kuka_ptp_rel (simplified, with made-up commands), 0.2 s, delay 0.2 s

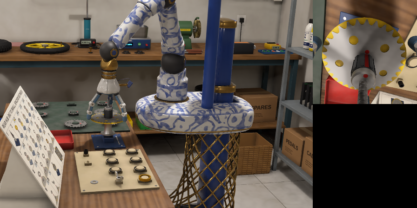R joints -64 23 -31 116 16 45 -52, 380 245 111, 1 -1 -100, 25 97 -1, 141, tips 0 -79 147, 68 39 146, -68 39 146. Torso joints 518. Base. Camera 602 2030 689, -22 -93 -28, -98 21 4

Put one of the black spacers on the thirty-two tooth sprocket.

PTP_REL {A1 -0.82, A2 -2.35, A3 -0.89, A4 -0.83, A5 -1.93, A6 2.78, A7 1.46}
GRIP(133.2)
SET_thumb({thumb_x 0.0, thumb_y 5.9, thumb_z -0.1})
SET_index({index_x -5.4, index_y -2.5, index_z -0.1})
SET_middle({middle_x 5.4, middle_y -3.0, middle_z -0.1})
